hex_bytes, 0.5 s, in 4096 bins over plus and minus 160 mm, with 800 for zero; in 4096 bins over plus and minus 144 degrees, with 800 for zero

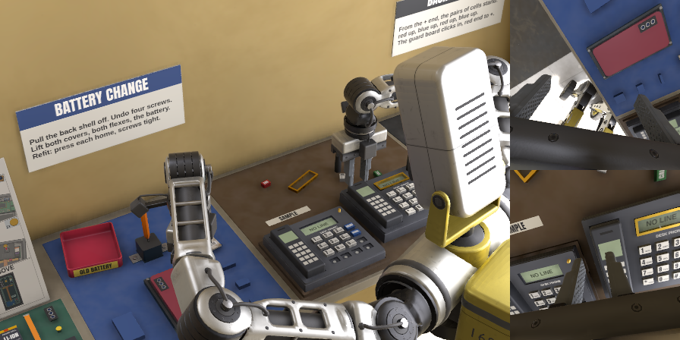R 206 1139 1481, 0 100 -1, 89 0 46, 28. L -128 1049 1115, 0 100 0, 23 0 97, 110. Base. Camera 1235, -1 60 80, 100 1 0

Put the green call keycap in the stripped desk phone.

B79CF2982800801819BED800800800800800800000800800800
